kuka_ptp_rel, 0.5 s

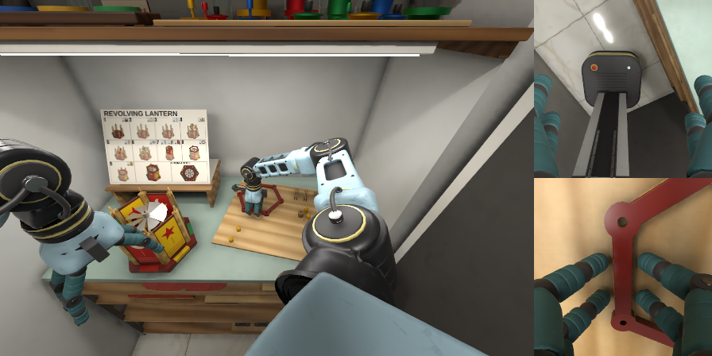R joints 62 76 -91 75 -89 61 -109, 420 -531 824, 0 0 -100, 31 -95 0, 23, tips 18 -19 131, 19 20 131, -19 20 131, -19 -20 131. L joints 100 2 -82 84 -81 99 -6, 403 -80 1114, 0 0 -100, 0 -100 0, 112, tips 19 66 131, 19 -66 131, -19 -66 131, -19 66 131. Torso joints 747. Base. Head -60 39. Camera 97 -77 1458, 39 -67 -63, -86 -50 0

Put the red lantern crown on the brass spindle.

R: PTP_REL {A1 0.10, A2 -0.25, A3 -0.03, A4 -0.66, A5 0.35, A6 0.14, A7 -0.52}
R: GRIP(0.0)
R: SET_thumb({thumb_x 0.0, thumb_y 22.0, thumb_z -13.6})
R: SET_index({index_x 0.0, index_y -31.8, index_z -22.3})
R: SET_middle({middle_x 0.0, middle_y -32.5, middle_z -23.3})
R: SET_ring({ring_x 0.0, ring_y 32.8, ring_z -23.4})
L: PTP_REL {A1 0.02, A2 -0.53, A3 -0.09, A4 -0.79, A5 -0.04, A6 0.06, A7 -0.28}
